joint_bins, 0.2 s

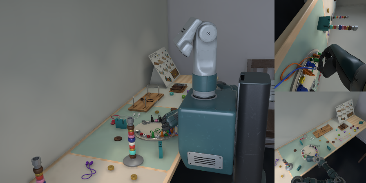R joints 98 134 -120 125 123 -30 -127, 307 -419 46, 70 -27 -66, 36 93 -1, 0, tips 16 40 106, 19 50 108, 7 46 61, -10 44 55, -23 42 50. Torso joints 625. Base. Camera -61 842 699, 35 -88 -32, -93 -35 -6

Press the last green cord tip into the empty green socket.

127 129 130 130 128 128 129 0 127 125 131 127 131 131 128 128 128 128 128 128 129 128 129 128 128 128 128
